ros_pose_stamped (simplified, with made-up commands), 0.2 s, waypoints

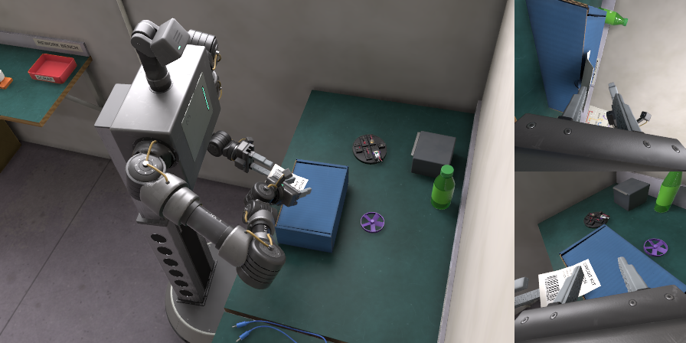R 412 14 190, 44 70 -57, 85 -53 0, 60. L 287 95 159, 93 -34 -13, 14 0 99, 46. Base. Camera 696 -1057 1664, -23 59 -78, 97 21 -13
right_pose: {position: {x: 0.4115, y: 0.0138, z: 0.1897}, orientation: {x: -0.775, y: -0.429, z: -0.405, w: 0.225}}
right_gripper: {position: 0.0600}
left_pose: {position: {x: 0.2871, y: 0.0951, z: 0.1589}, orientation: {x: 0.608, y: 0.445, z: 0.364, w: 0.548}}
left_gripper: {position: 0.0459}
base: {forward: 0.0000, left: 0.0000, turn_left: 0.000}

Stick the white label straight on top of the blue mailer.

right_pose: {position: {x: 0.4116, y: 0.0139, z: 0.1887}, orientation: {x: -0.775, y: -0.429, z: -0.405, w: 0.226}}
right_gripper: {position: 0.0200}
left_pose: {position: {x: 0.2930, y: 0.0929, z: 0.1487}, orientation: {x: 0.608, y: 0.444, z: 0.365, w: 0.547}}
left_gripper: {position: 0.0181}
base: {forward: 0.0001, left: 0.0000, turn_left: 0.000}
